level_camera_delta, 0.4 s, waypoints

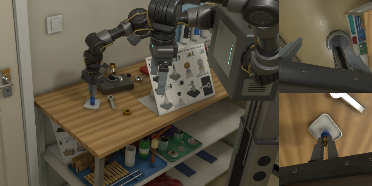R -165 1000 1714, 0 100 0, 84 0 -55, 11. L 91 519 989, 0 100 0, -12 0 99, 110. Base. Camera 1890, 4 50 87, 100 -8 0

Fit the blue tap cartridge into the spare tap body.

R506437513500496500489 L500500500 B500500500
